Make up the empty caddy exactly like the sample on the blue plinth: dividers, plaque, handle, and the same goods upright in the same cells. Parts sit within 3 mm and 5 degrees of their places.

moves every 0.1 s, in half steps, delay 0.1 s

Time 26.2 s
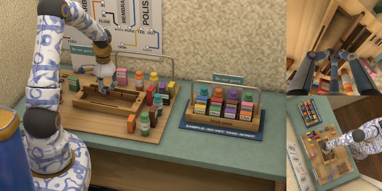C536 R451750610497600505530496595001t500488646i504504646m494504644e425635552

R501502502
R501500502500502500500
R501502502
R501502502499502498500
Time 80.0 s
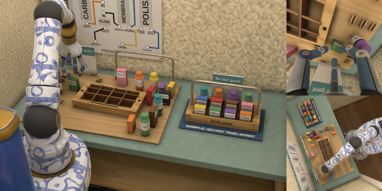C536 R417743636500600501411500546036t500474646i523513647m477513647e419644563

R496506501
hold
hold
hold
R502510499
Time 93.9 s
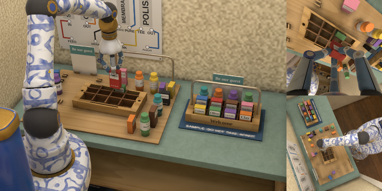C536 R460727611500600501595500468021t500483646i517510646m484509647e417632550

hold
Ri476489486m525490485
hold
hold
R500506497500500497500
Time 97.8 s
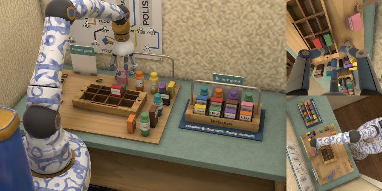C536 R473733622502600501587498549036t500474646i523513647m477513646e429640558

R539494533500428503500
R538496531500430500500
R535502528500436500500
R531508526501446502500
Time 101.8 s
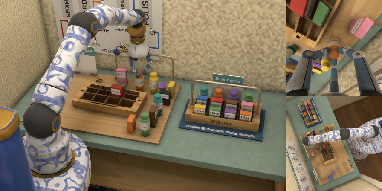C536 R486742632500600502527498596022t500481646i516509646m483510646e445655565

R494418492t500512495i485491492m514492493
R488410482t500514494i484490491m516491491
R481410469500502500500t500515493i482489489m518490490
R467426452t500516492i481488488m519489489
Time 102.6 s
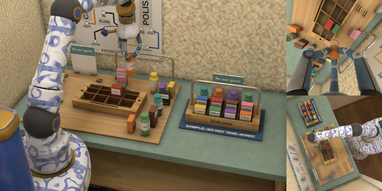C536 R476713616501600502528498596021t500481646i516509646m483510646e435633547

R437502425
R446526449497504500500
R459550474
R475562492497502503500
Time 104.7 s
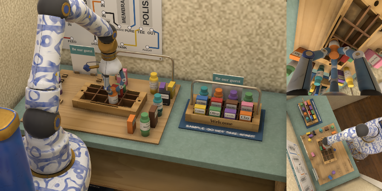C536 R460742600501600502532498595021t500481646i516509646m483510646e428629543

hold
Rt500512494i486491492m514491492
Rt500504499i495497498m505497498
Rt500499500i501500500m500501500
Rt500499500i501501500m499501500
Rt500498500i501501500m499501500
Ri501501500m499500500
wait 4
R500482500t500496500i505502500m496502500
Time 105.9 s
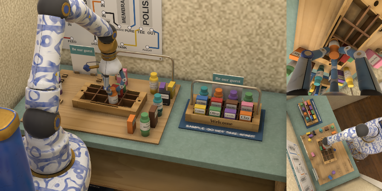C536 R460742600500600502532498595027t500478647i518511647m481511646e428629543

R506464501500496500500t500489500i510505500m490505500
R534462511499476498500t500485500i513507500m487507500
R569470522497454497500i510506500m490506500
R589486528497440497500
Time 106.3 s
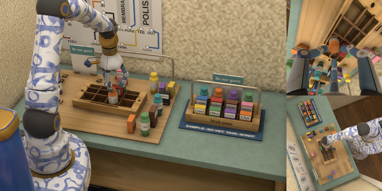C536 R463736601501600501524498597046t500468647i527515647m473515646e429628542

R599498531497432497500
R602508531496430495500
R602510531496430495500
R600510532496428495500
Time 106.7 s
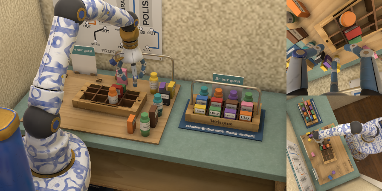C536 R484734607503600499475501597059t500462647i532519647m468519646e441636548

R600510532496430495500
R599512531495432497500
R599514531495432497500
R587518528496440495500
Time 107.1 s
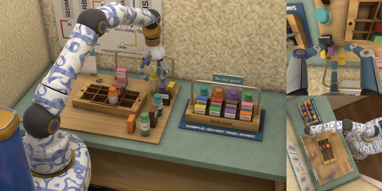C536 R507736614506600497429506570059t500462647i532519647m467519646e456650554

R571522525497450497500
R547524516497468497500
R525524508500482497500
R508514504
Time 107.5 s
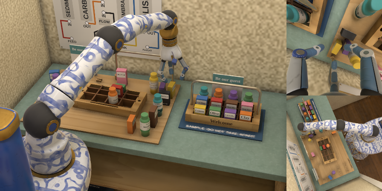C536 R523741619509600496408509539059t500462647i532519647m467519646e466667559

hold
hold
hold
hold
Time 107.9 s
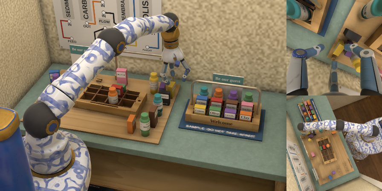C536 R524742619509600497407510536059t500462647i532519647m467519646e466668559

R502508499499500498500
R503516497
R502520499
R500520497
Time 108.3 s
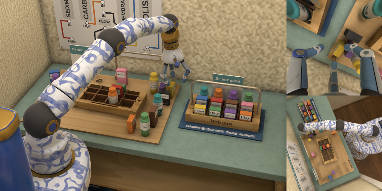C536 R524744619510599497407510536059t500462647i532519647m467519646e467669559

R502520499
R502520499
R500518500
R500514500
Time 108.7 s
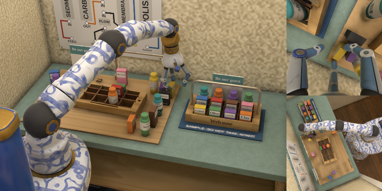C536 R524749619510599497407510536059t500462647i532519647m467519646e467670560

R500508500
hold
hold
hold
Ri497498501m503498501
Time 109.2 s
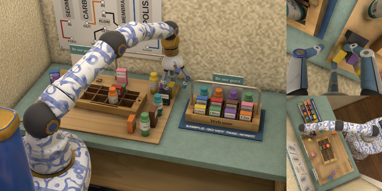C536 R524751619510599497407511536059t500462647i532519647m467519646e467671560

hold
Ri496497501m503498501
Ri495497500m504497500
Ri495497500m505497500
Ri494497499m505497500
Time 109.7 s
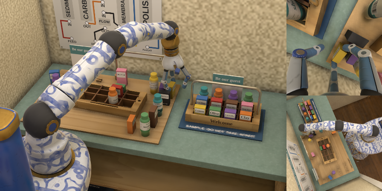C536 R524751619510599497407511536054t500462647i529516648m471517648e467671560

Ri493498499m505499500
Ri493498499m506499500
Rm507500499
Rm508499499
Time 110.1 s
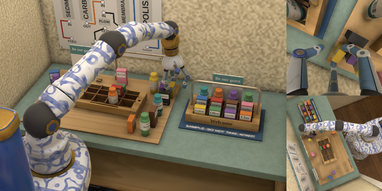C536 R524751619510599497407511536051t500462647i528515648m471515648e467671560

Rm507499499
Ri493499499
R500498500
R500482500
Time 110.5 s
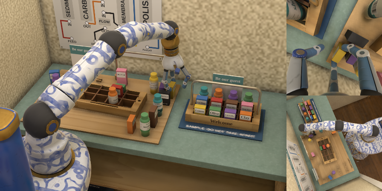C536 R524751619510599497407510536051t500462647i528514649m472515649e467671560

R500460500
R499430498
R496406498
R493394498
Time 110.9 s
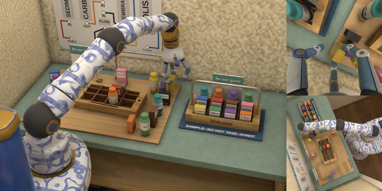C536 R524739619510599497407511536051t500462647i528514649m472516649e466667559

R489392496
R481396489
R468400482
R446424469
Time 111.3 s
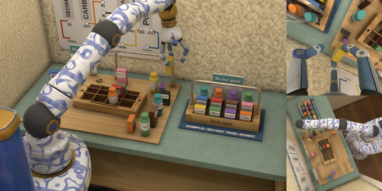C536 R521716617511599497407511536051t500462647i528514649m472516649e463660556

R426452457
R415476445
R411492438498502501500
R413498434
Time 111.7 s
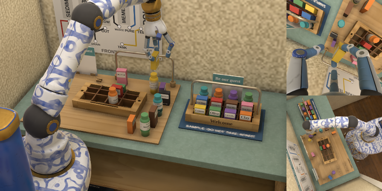C536 R504707607511599497407511536051t500462647i528514649m472516649e452639545

R415500433
R412500429
R415500430
R419508432
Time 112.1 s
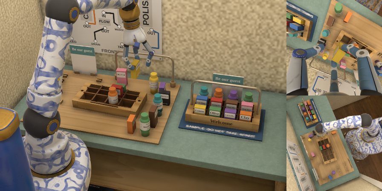C536 R485707591511599497408512536051t500462647i528514649m472516649e437625530

R422518435
R430536441
R441552450
R456566461
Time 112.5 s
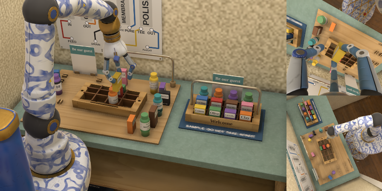C536 R469714578511599497408512536051t500462647i528514649m472516649e425619516

R466574471
R475580479
R483580485
R490576490
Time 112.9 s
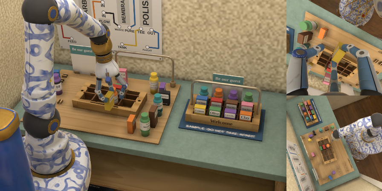C536 R462731572511599496407511536051t500462647i528514649m472516649e425619516

R495570494
R497552497
R499534498
R499516498
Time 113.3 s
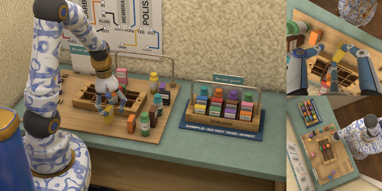C536 R461745571510599496407511536051t500462647i528514649m472516649e430621525

R500504500
hold
hold
hold
R498506501500504497500
